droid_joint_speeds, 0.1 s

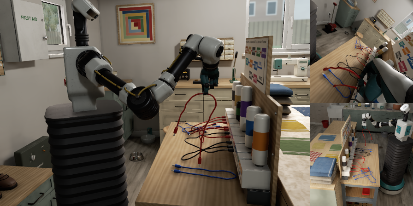R joints 39 56 101 94 -107 -36, 442 -386 377, 0 0 -100, 44 90 0, 0, tips 17 37 106, 19 51 108, 7 45 62, -10 43 56, -22 41 51. Torso joints 425. Base. Camera -94 -1322 593, 31 92 -22, 94 -33 -4

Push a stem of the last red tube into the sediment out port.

[0.00, 0.00, 0.00, 0.00, 0.00, 0.00, 1.00, 0.000, 0.000, 0.000, 0.000, 0.000, 0.000, 0.000, 0.000, 0.000, 0.000, 0.000, 0.000, 0.000, 0.000, 0.000, 0.000, 0.000, 0.000, 0.00]
